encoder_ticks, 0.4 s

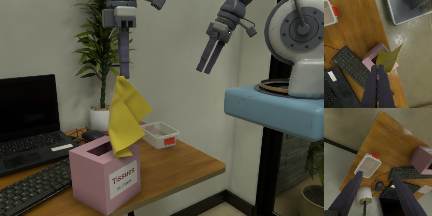R joints -25 17 122 33 25 -28, 647 47 1026, 21 35 -91, -45 87 23, 63. L joints 29 12 119 0 49 47, 582 355 1047, 0 0 -100, -97 24 0, 2. Torso joints 739. Camera 42 627 1134, 79 -55 -27, -57 -82 0
1764,2239,3433,2421,2329,1731,63,2381,2182,3401,2047,2608,2581,2,739

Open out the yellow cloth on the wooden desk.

1809,2309,3491,3028,2332,927,57,2314,2181,3351,2047,2661,2430,0,739
